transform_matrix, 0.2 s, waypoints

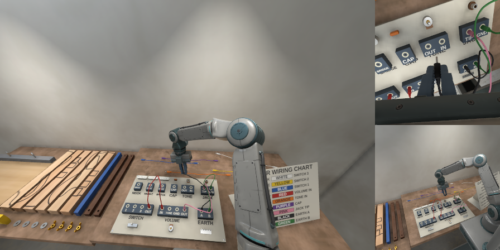R 482 200 162, -29 -18 -94, -17 -96 23, 10. Base. Camera 13 155 769, 85 5 -53, 6 -100 0
matrix: 0.942 -0.166 -0.290 0.482 -0.223 -0.958 -0.178 0.200 -0.249 0.232 -0.940 0.162; gripper: 0.010
base: 0.000 0.000 0.000

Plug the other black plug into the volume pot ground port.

matrix: 0.894 -0.106 -0.435 0.455 -0.176 -0.977 -0.123 0.215 -0.411 0.187 -0.892 0.154; gripper: 0.000
